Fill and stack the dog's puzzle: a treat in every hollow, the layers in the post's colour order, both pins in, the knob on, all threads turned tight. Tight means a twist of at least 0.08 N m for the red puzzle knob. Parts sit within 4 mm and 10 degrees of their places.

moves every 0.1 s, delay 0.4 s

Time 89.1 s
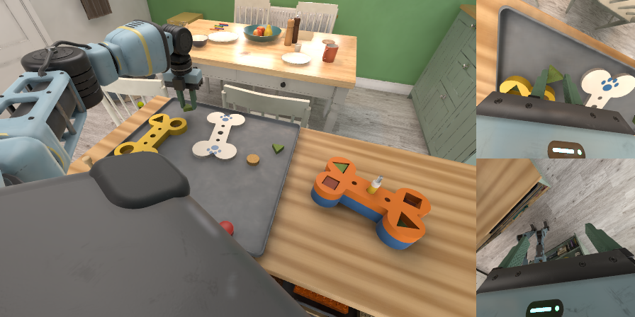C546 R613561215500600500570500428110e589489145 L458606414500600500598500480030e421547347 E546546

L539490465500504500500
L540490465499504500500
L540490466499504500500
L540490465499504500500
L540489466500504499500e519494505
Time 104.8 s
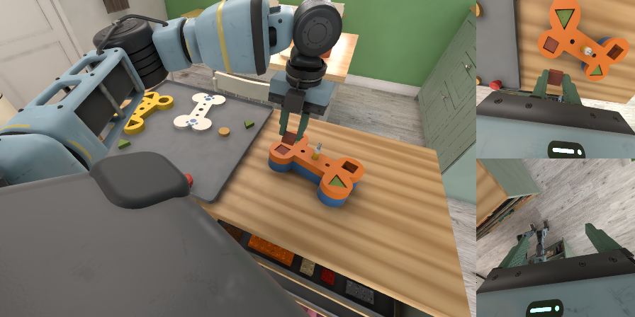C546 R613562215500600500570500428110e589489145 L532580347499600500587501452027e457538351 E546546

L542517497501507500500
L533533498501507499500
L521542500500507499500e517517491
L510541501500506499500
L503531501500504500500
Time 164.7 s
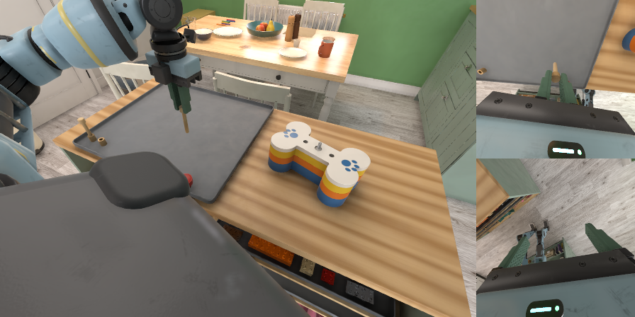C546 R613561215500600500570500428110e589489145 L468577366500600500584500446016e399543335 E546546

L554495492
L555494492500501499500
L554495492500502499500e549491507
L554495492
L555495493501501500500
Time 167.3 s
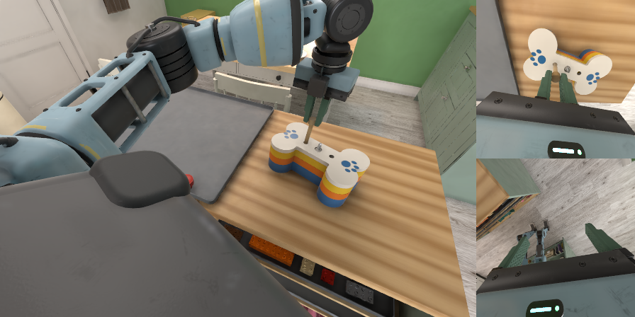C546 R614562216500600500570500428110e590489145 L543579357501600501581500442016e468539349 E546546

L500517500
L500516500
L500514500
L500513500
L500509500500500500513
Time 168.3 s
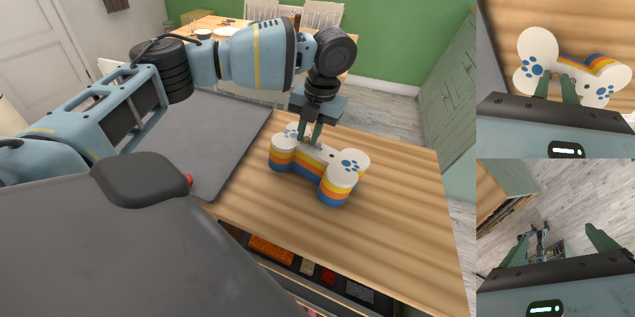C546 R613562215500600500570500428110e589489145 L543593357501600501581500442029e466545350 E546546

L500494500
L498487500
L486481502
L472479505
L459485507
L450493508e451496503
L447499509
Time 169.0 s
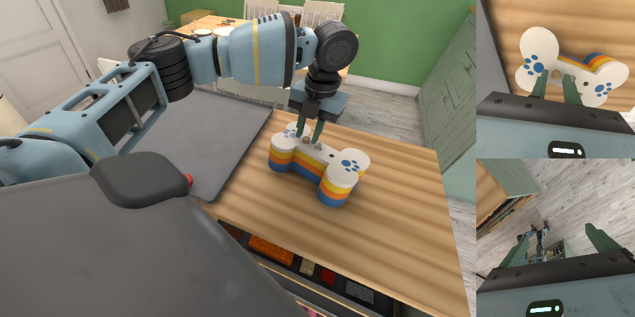C546 R613562215500600500570500428110e589489145 L542590357501600501581500442029e466544350 E546546

L447500509
L447502508
L447500509
L447500509
L447500509499500500503
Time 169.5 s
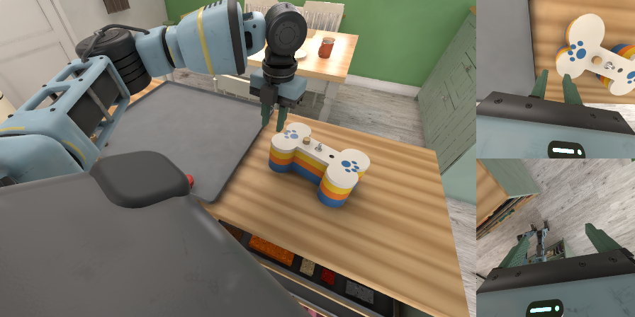C546 R614562216500600500570500428110e590489145 L521585361501600501581500442029e445542352 E546546

L447500509
L447501509500500501500
L447501508
L447501509
L447500509
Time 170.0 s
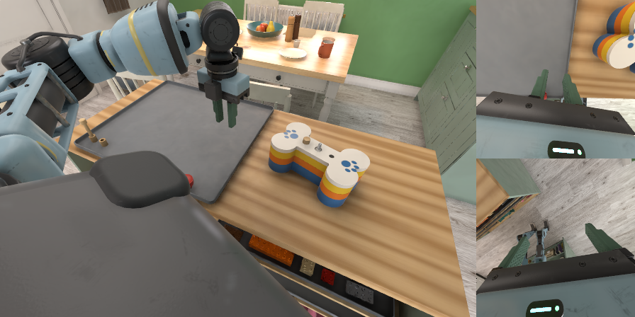C546 R614562216500600500570500428110e590489145 L489585366502600500581499442032e418544346 E546546

L447500509e466501473
L447501509e471502474
L447501509e474504475
L447500509
L447501509
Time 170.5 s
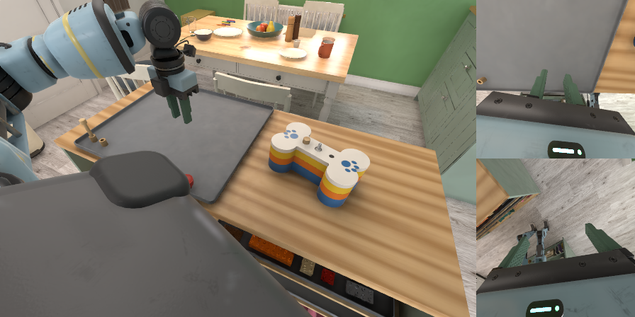C546 R614562216500600500570500428110e590489145 L460585370501600500581499442032e396543333 E546546

L447501509
L446500509501500501500
L447500509
L448501509e491502485
L447501509e492503486
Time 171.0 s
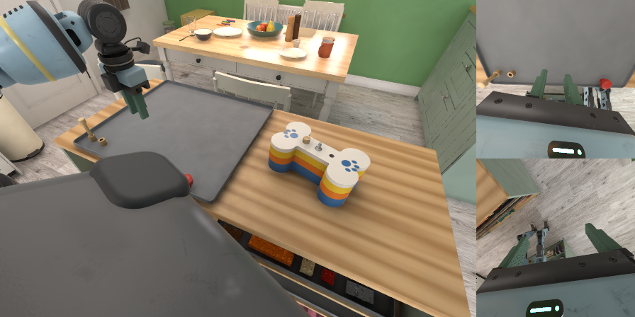C546 R613562215500600500570500428110e589489145 L431585374501600500581499442032e382544318 E546546

L447501509e494502489
L452503508
L458507507
L472508505
L485509503
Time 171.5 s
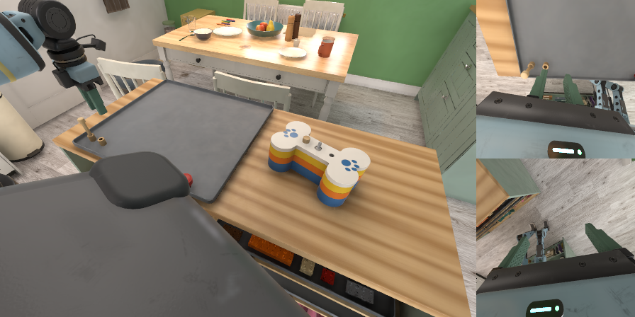C546 R613561215500600500570500428110e589489145 L401585379501600500581499442032e375544308 E546546

L494506501
hold
hold
hold
L501503500500500501500
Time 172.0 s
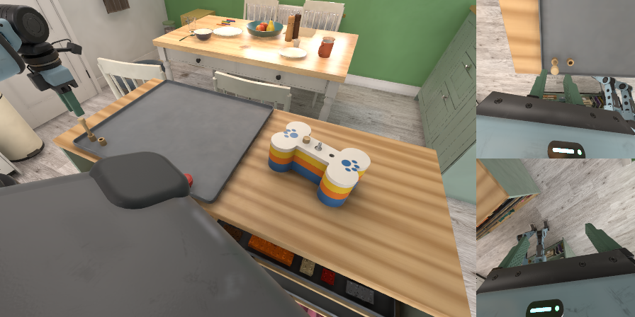C546 R613561215500600500570500428110e589489145 L385589381501600500581499442032e374544306 E546546

L501508500
L501513499
L500516500
L500514500
L500509500
hold
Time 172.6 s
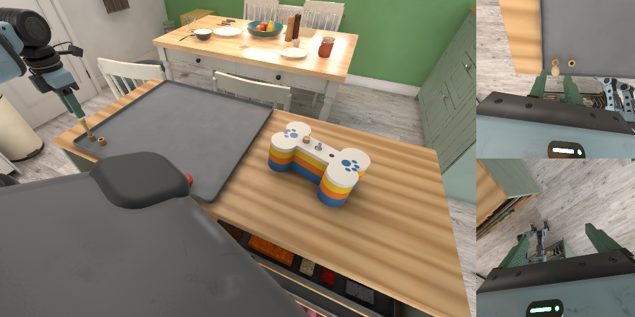C546 R613561215500600500570500428110e589489145 L385591381500600500581500442032e374544306 E546546

L500501500
L500500500500500500480
hold
hold
hold
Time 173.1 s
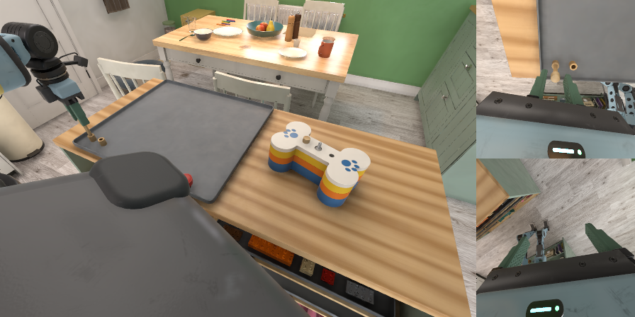C546 R613561215500600500570500428110e589489145 L385597381500600500581500442032e374544305 E546546

L500499500
L500494500500500500494
L501486500e500501500
L507475499e501501502
L515468497
L530472493
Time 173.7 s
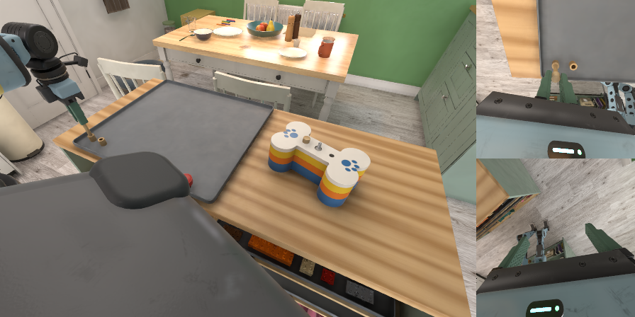C546 R613561215500600500570500428110e589489145 L385597381500600500581500442017e374544305 E546546

L544480490
L551488488
L553492488e506501511
L554493488e508501514
L553493488e511501518
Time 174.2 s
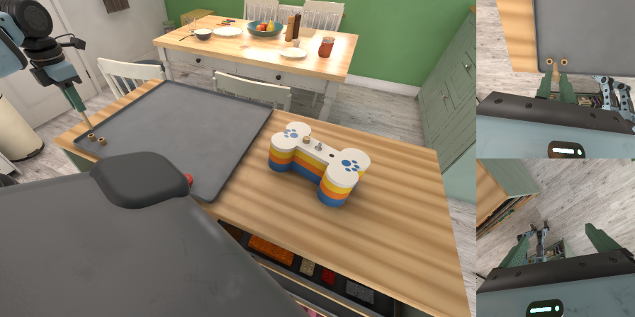C546 R613561215500600500570500428110e589489145 L392584380500600501581501442016e374544306 E546546

L552494488
L554493488
L553493488
L552494488
L553493488499500499500
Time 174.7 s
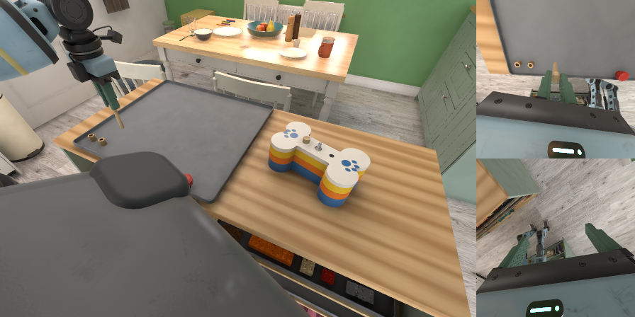C546 R613562215500600500570500428110e589489145 L420579373499600501581501442016e378544313 E546546

L552493488
L553493489
L552494489
L552493488e538497527
L553493488e540494525
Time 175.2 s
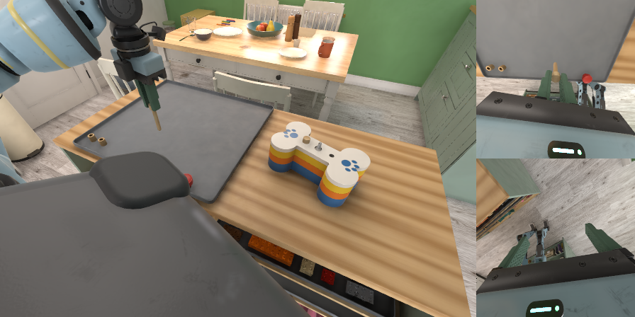C546 R613561215500600500570500428110e589489145 L449575367499600500581501442016e389543326 E546546

L552493488
L552494488500500500500
L553493488
L553493488
L552493489e548491510
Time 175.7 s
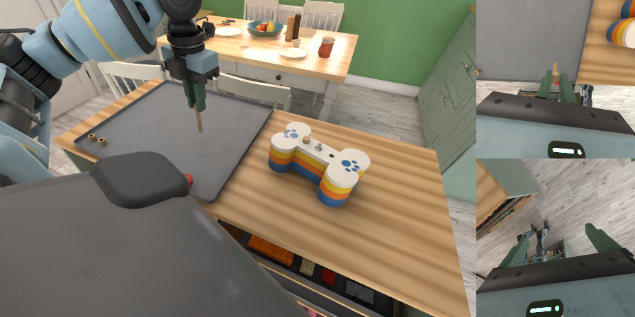C546 R613562215500600500570500428110e589489145 L478572361499600500581501442016e409541341 E546546

L552493489e548485506
L552493488e548485503
L552494488e548484499
L552493488e548481495
L553492488e548484492
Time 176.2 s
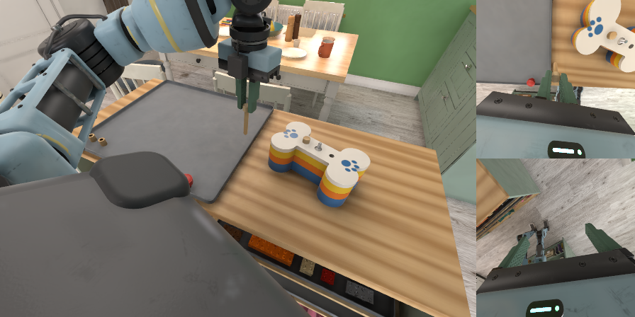C546 R613562215500600500570500428110e589489145 L507568355499600500581501442016e435538350 E546546

L552498489e551491489
L550502489
L543512491500500499500
L531528493
L517523497
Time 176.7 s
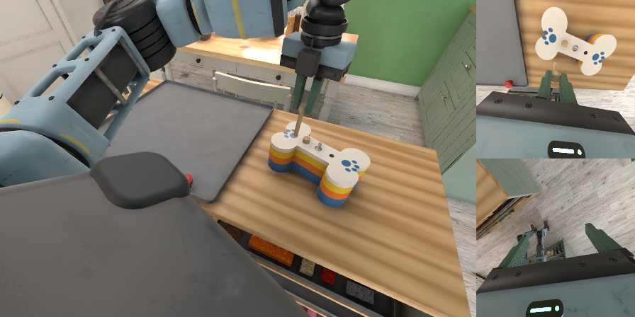C546 R613561215500600500570500428110e589489145 L536563348499600500581501442016e462528349 E546546

L505516499
L500509500
hold
hold
hold
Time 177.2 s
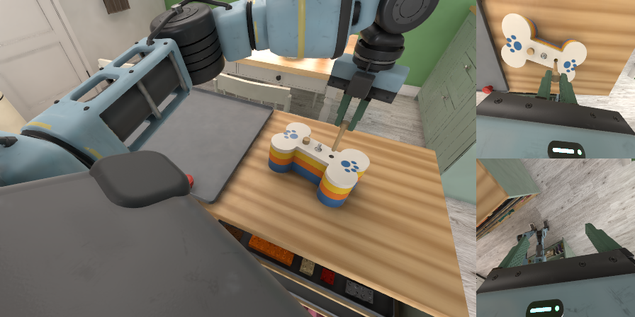C546 R614563216500600500570500428110e590489145 L556572345499600500581501442016e481532344 E546546

L500502500
L500503500500500499500
L500505500
L500506500
L500507500
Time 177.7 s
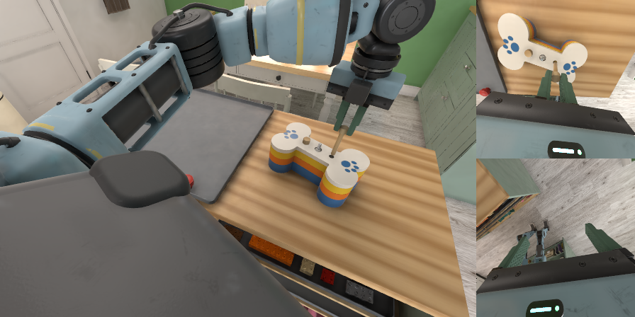C546 R614563216500600500570500428110e590489145 L556575345499600500581500442016e481534344 E546546

L500507500
L499510500
L499512500
L500514500e497504502
L500516500e498505502
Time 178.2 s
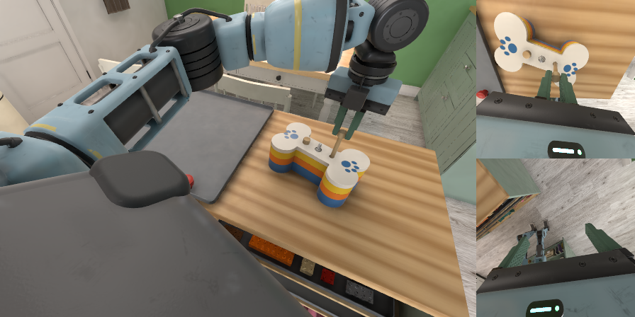C546 R614563216500600500570500428110e590489145 L556578344500600500581500442016e480535345 E546546

L500516500e499506501
L501514500
L500517500
L500516500
L500513500
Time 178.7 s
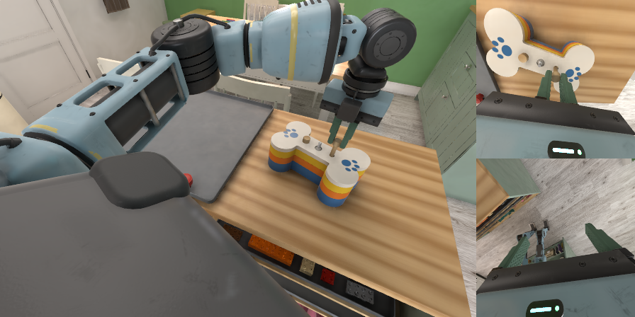C546 R613561215500600500570500428110e589489145 L556584344500600500581500442016e479537345 E546546

L499510500500500500513
L500505500
L500502500
hold
hold
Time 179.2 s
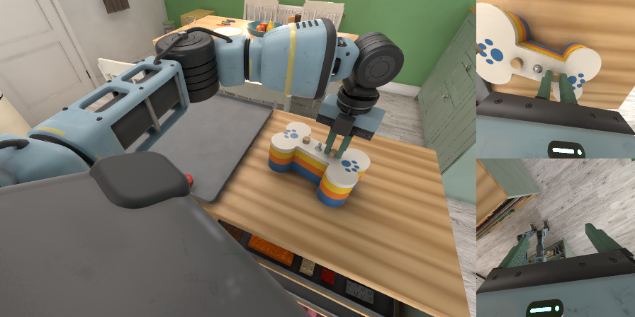C546 R614562215500600500570500428110e589489145 L556593344500600500581500442016e479541346 E546546

hold
L500494500
L497488500500500500503
L483488498
L466492497
L454498497
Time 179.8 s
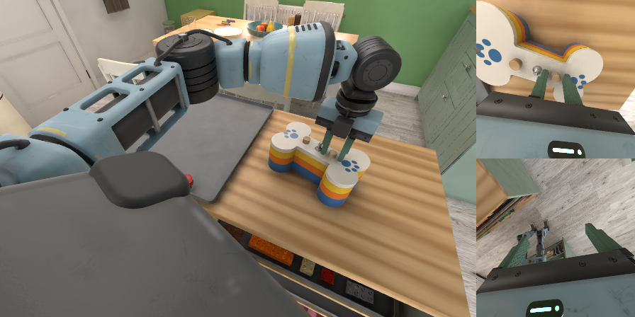C546 R614562215500600500570500428110e589489145 L556593344500600500581500442029e479542346 E546546

L449503497500499500505e450501511
L447506496e448501508
L447506495e448503504
L447505495e449503500
L447507496499499501505e447504497
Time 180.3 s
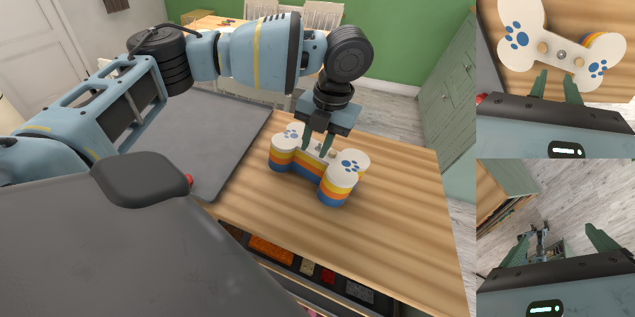C546 R614562215500600500570500428110e589489145 L540589343501600500581500442037e467541349 E546546

L447507496e449503493
L447507496500500501503
L448506496
L447507496500499501500
L448506496
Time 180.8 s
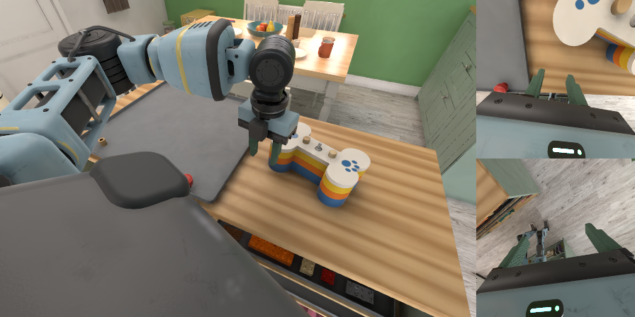C546 R613562215500600500570500428110e589489145 L511593340501600500582500443042e438542351 E546546

L448507496499499500504
L452509497
L458511497
L472511498
L486510499
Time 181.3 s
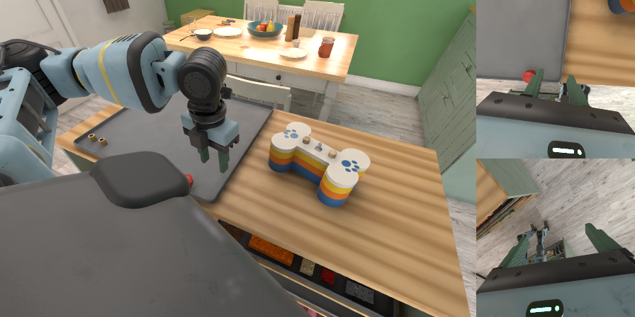C546 R614562215500600500570500428110e589489145 L483596338500600501583500444049e409544342 E546546

hold
L499502500
hold
L500500500
hold
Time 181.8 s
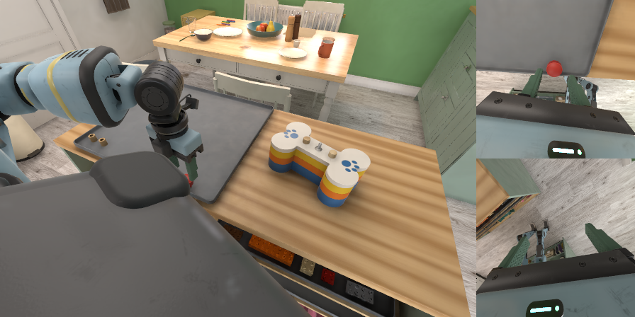C546 R614562215500600500570500428110e589489145 L467602337500600500583500444049e391545328 E546546

L500504501
L499508502501499500500
L499514501
L500518500
L500515500
L500509500
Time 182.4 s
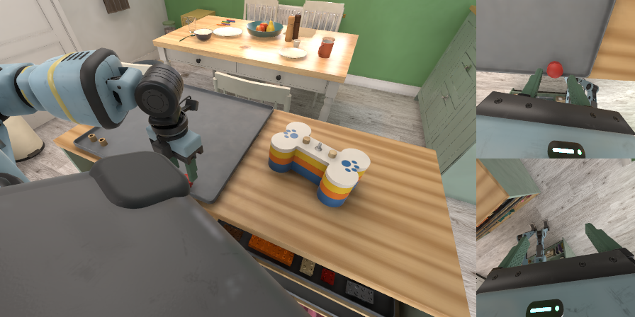C546 R614562215500600500570500428110e589489145 L467603337500600500583500444049e390545328 E546546

L500504500
L500502500
hold
L500500500500500500481
hold
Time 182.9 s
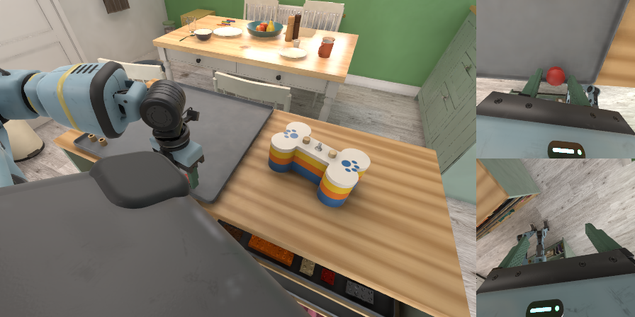C546 R614562215500600500570500428110e589489145 L466610337500600501584500445049e391545328 E546546

hold
hold
L500499500
L500494500500500500496
L503487500
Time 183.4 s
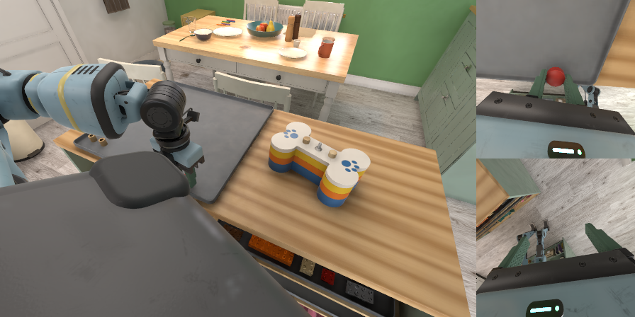C546 R614562215500600500570500428110e589489145 L466610337500600501584500445034e391545328 E546546

L513479502
L525474504
L537476506
L545480507
L549483507e551494530
L550485508500500500500
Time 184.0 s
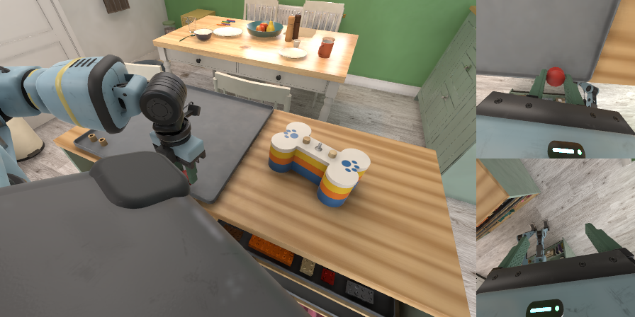C546 R614562216500600500570500428110e590489145 L469605338500600501584500445034e393545330 E546546

L549485508500500500500
L550486507
L551487508
L551486508
L550486508
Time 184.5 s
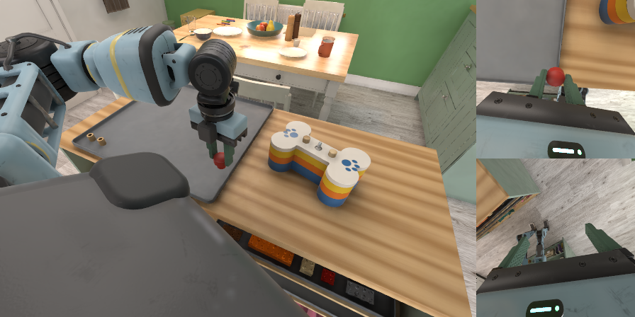C546 R613561215500600500570500428110e589489144 L492593341500600501584501445034e416542345 E546546

L549486508
L550486508e549491498
L549487508e550488494
L546490507
L541494506
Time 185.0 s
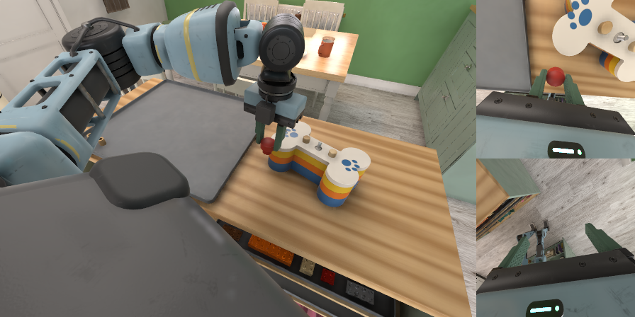C546 R613561215500600500570500428110e589489144 L519585345499600500584501445034e444539351 E546546

L528501505
L515505503
L506505502
hold
hold
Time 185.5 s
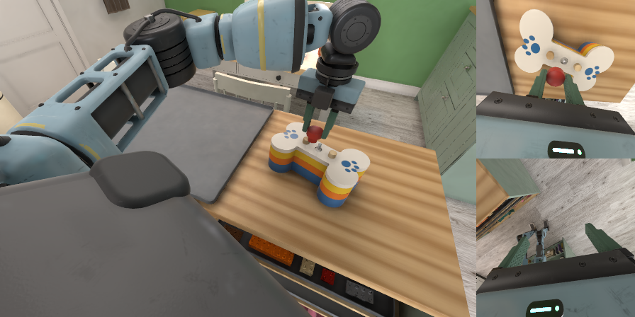C546 R614562216500600500570500428110e589489145 L546580350499600500584501445034e470536348 E546546

hold
L499501500500500501500
hold
L499503500
L500504500
L500505500
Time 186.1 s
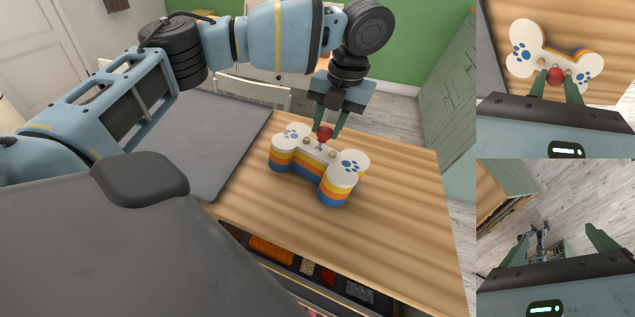C546 R614562216500600500570500428110e589489145 L550582351500600500584500445034e474536347 E546546

L500505500
L500505500
L500504500
hold
hold
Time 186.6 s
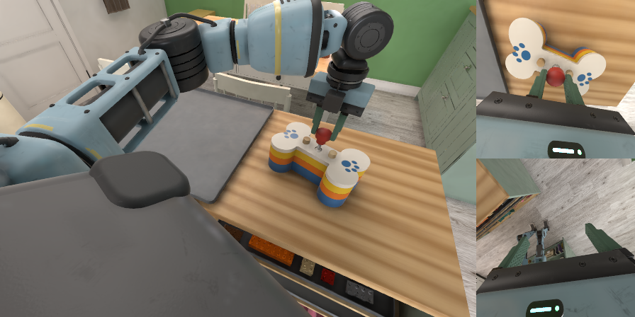C546 R614562216500600500570500428110e589489145 L549583351499600500584501445034e474537347 E546546

L500500500
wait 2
L500503500
L500506500
L499507500
L500506500500504500504
L500504500500522500500
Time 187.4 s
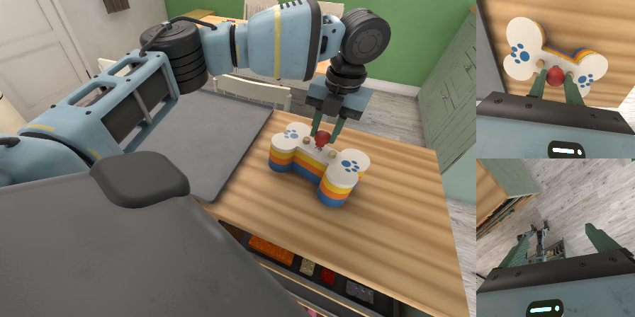C546 R614562216500600500570500428110e589489145 L549585351499600500584501445034e474538347 E546546

L499502499499542500500e500501501
L499502499499552500500
L499502499500554501500
L499502499500554500500e499500500
L499502499500554500500
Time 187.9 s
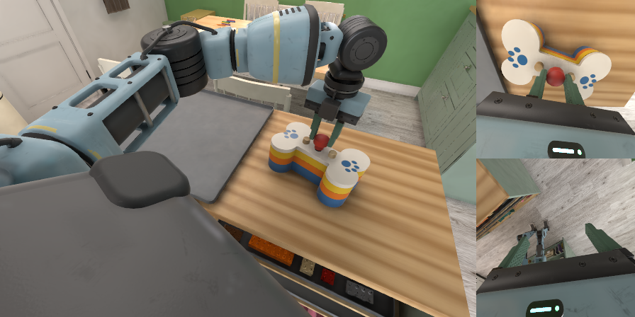C546 R614562216500600500570500428110e589489145 L549588351499600500580501440034e473540348 E546546

L499502499500555500500
L499502499499555501500e500501500
L499502499499555501500
L499502499500554500500
L499502499500554500500e499501500
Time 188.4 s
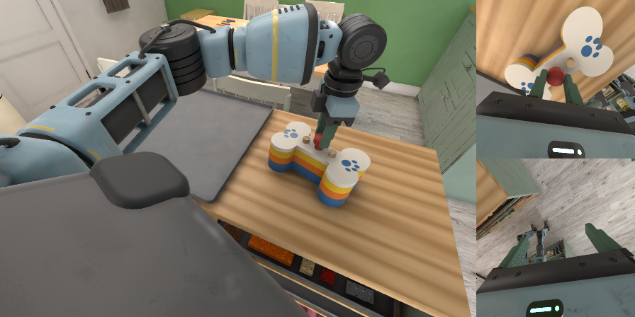C546 R613561215500600500570500428110e589489145 L549587350500600500486500401033e473539348 E546546

L499502499499554501500
L499502499499554501500
L498502499500555500500e499500500
L498502499500555500500
L498502499499555501500
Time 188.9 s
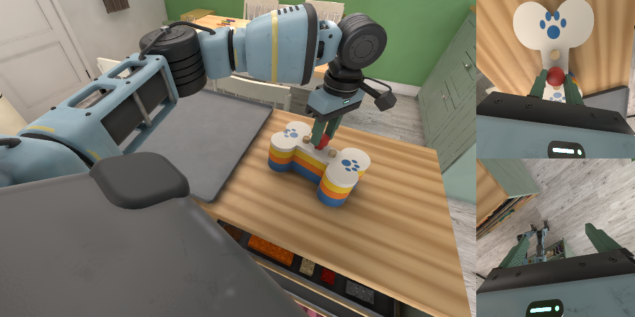C546 R613561215500600500570500428110e589489145 L549587350500600500409500459033e473540348 E546546

L498502499499554501500
L498502499500553500500e499500501
L498502499500545500500
L498502500499536501500
L498502500499525501500
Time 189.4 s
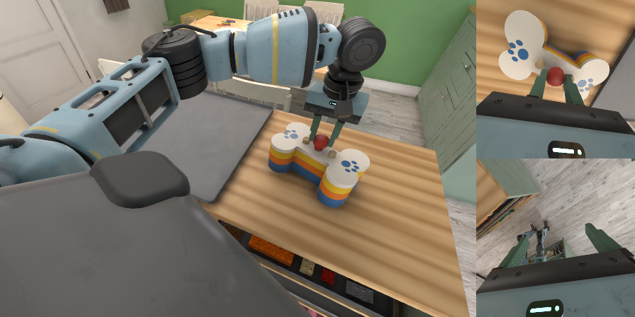C546 R614562216500600500570500428110e589489145 L549588351499600500417499556033e473541348 E546546

L498501500500517501500
hold
L498501500500502500500
hold
hold
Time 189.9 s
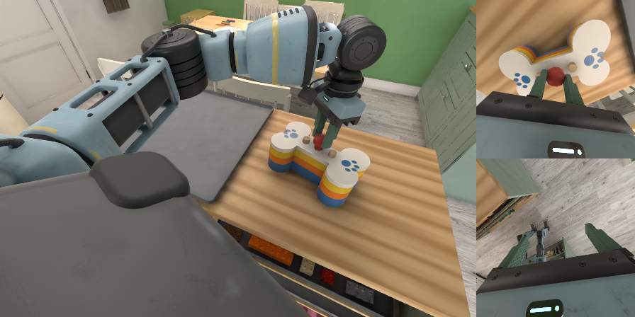C546 R613562215500600500570500428110e589489145 L549587351499600500477500597033e473541348 E546546

L498501500499500501512
hold
hold
hold
L500500499500488500500
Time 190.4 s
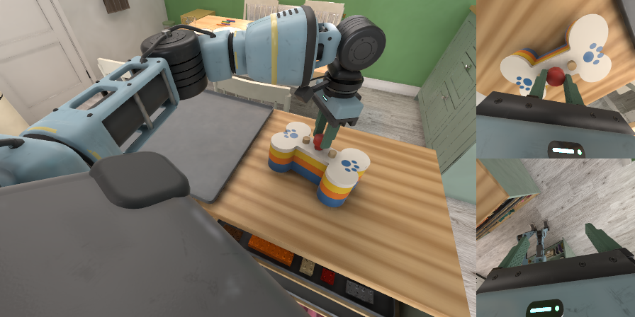C546 R613562215500600500570500428110e589489145 L549587351500600500485500599033e473541348 E546546

L501500500501466500500e500497500
L500500500501451500500
L500500500500446500500
L500500500500445500500e500499500
L500500500500445500500
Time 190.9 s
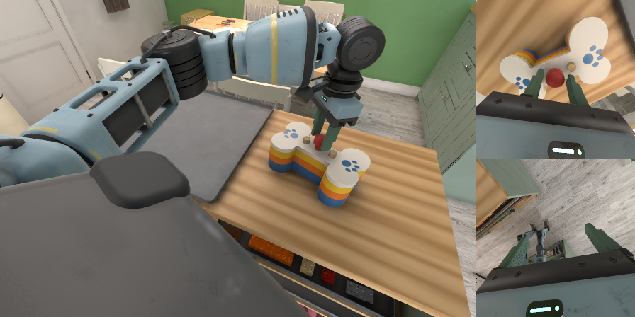C546 R613562215500600500570500428110e589489145 L549588350499600500478500598045e473541348 E546546

L501499500500445500500
L500500500500445500500e501498500
L500500500500445500500
L500499500500446500500
L500500500500446501500e501498499
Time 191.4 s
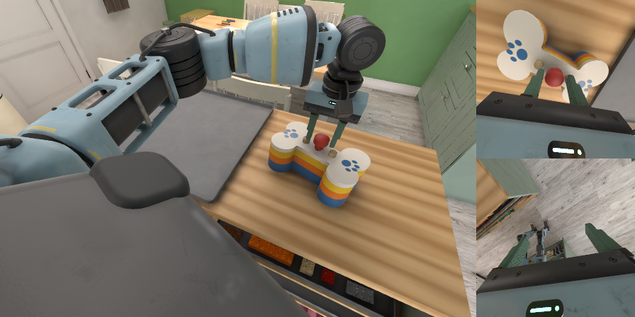C546 R613561215500600500570500428110e589489145 L549587350499600500407499537045e473540348 E546546

L500500500500445501500
L500500500500445500500
L500501500500445500500e499499500
L500500500500446500500
L500499500500446500500
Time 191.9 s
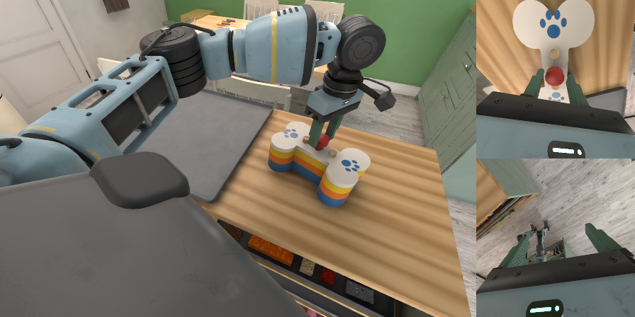C546 R613561215500600500570500428110e589489145 L549587350499600500420499439045e473540348 E546546

L500500500500445500500e500498500
L500500500500445500500
L500500500500446500500
L500501500500445501500e500498500
L500500500500446501500
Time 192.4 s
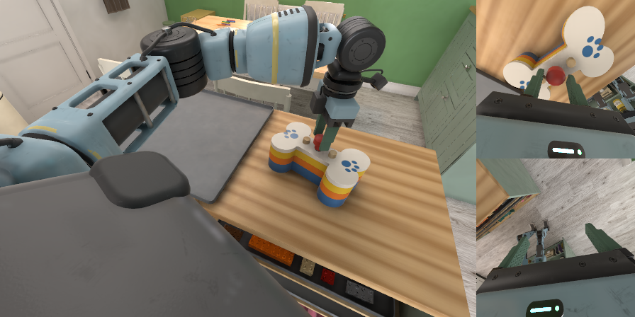C546 R614562216500600500570500428110e589489145 L549588351499600500510500401045e473540348 E546546

L500499500500446500500
L500498500501445500500
L499501500500445500500e500497500
L500501500500445500500
L500499500500446500500
